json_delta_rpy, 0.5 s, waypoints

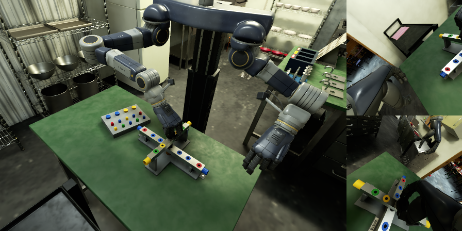R 395 66 980, 0 0 -100, 21 98 0, 30, tips 15 23 124, 24 67 125, 6 69 125, -10 43 56, -22 42 51. L 442 378 1059, 0 -1 -100, -94 35 -1, 37, tips 15 -21 125, 23 -72 125, 6 -73 125, -10 -40 66, -21 -39 59. Base. Camera 881 301 1527, -69 -33 -64, -48 88 6

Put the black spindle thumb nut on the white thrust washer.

{"right": {"position": {"x": 0.7, "y": -1.1, "z": -1.8}, "rotation": {"roll": -0.1, "pitch": -0.1, "yaw": -28.1}, "grip": 0.16, "thumb": {"thumb_x": 2.9, "thumb_y": 21.9, "thumb_z": -6.0}, "index": {"index_x": -1.4, "index_y": -10.8, "index_z": -3.2}, "middle": {"middle_x": -0.5, "middle_y": -11.4, "middle_z": -4.1}, "ring": {"ring_x": -0.3, "ring_y": -0.5, "ring_z": -0.4}, "little": {"little_x": 0.4, "little_y": 0.0, "little_z": 0.0}}, "left": {"position": {"x": 0.4, "y": -0.4, "z": 0.0}, "rotation": {"roll": 0.1, "pitch": 0.0, "yaw": 0.0}, "thumb": {"thumb_x": 0.0, "thumb_y": 0.5, "thumb_z": 0.0}, "index": {"index_x": 0.0, "index_y": -0.1, "index_z": 0.0}, "middle": {"middle_x": 0.0, "middle_y": -0.1, "middle_z": 0.0}, "ring": {"ring_x": -0.1, "ring_y": 0.1, "ring_z": -0.4}, "little": {"little_x": 0.3, "little_y": 0.1, "little_z": 0.0}}, "base": {"forward": -0.1, "left": 0.0, "turn_left": 0.0}}
